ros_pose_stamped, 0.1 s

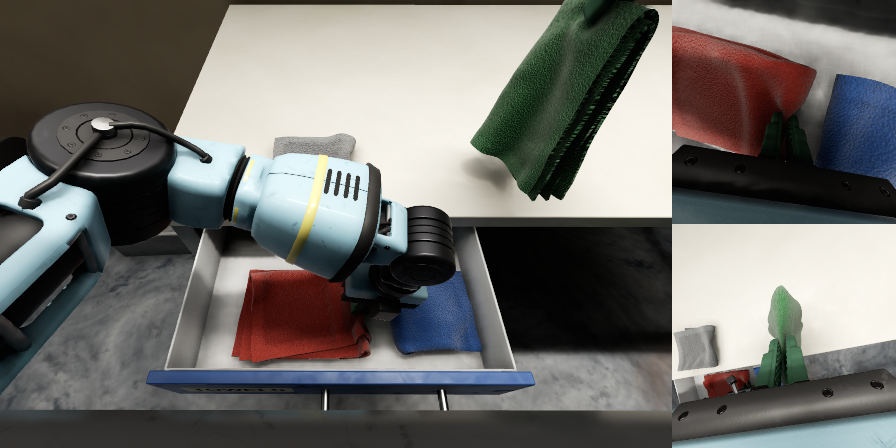R 580 -276 1063, 37 1 -93, 1 -100 0, 8. L 393 -41 695, 0 27 -96, -1 -96 -27, 8. Base. Head 0 56. Camera 213 0 1207, 56 0 -83, 0 -100 0
right_pose: {position: {x: 0.5799, y: -0.2764, z: 1.0634}, orientation: {x: -0.982, y: -0.003, z: -0.187, w: 0.002}}
right_gripper: {position: 0.0081}
left_pose: {position: {x: 0.3934, y: -0.0412, z: 0.6951}, orientation: {x: -0.991, y: 0.006, z: -0.001, w: 0.134}}
left_gripper: {position: 0.0075}
base: {forward: 0.0000, left: 0.0000, turn_left: 0.000}
head: {pan: 0.001, tilt: 0.976}

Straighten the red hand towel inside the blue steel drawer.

right_pose: {position: {x: 0.5800, y: -0.2762, z: 1.0635}, orientation: {x: -0.982, y: -0.003, z: -0.186, w: 0.002}}
right_gripper: {position: 0.0040}
left_pose: {position: {x: 0.3934, y: -0.0267, z: 0.6942}, orientation: {x: -0.994, y: 0.006, z: -0.001, w: 0.113}}
left_gripper: {position: 0.0043}
base: {forward: 0.0001, left: -0.0002, turn_left: 0.000}
head: {pan: 0.003, tilt: 0.977}
